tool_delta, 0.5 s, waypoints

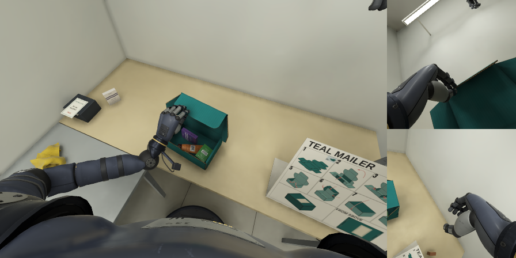R 330 120 313, 0 100 5, -9 -5 99, 34, tips 15 22 125, 21 71 125, 4 71 125, -13 71 121, -28 73 109. L -29 496 383, 52 29 81, -16 96 -24, 0, tips 15 -39 124, 21 -54 125, 4 -55 125, -13 -53 123, -27 -51 109. Base. Head 7 58. Camera 720, 0 85 53, 100 0 0

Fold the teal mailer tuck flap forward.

R500501500500500500499t500500500i500500500l499500500 L498485489469500499506t500503500i499496500m500496500r500495500l500496500 B500500500
